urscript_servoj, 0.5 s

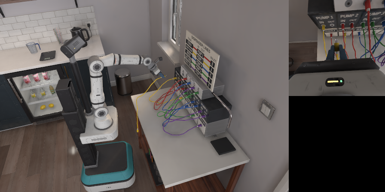R joints -15 1 104 -3 37 6, 592 135 1075, 59 12 -80, 20 -98 -1, 15. Torso joints 347. Base. Camera 333 -1244 1997, 6 78 -63, 99 -12 -6
servoj([-0.2619, 0.0257, 1.8170, -0.0560, 0.6510, 0.0983])
rq_move(221)
set_torso([0.347])
set_base([0.000, 0.000, 0.0000])

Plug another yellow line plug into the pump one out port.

servoj([-0.3049, 0.3279, 1.6281, -0.1243, 0.6523, 0.2327])
rq_move(255)
set_base([0.000, 0.000, -0.0001])
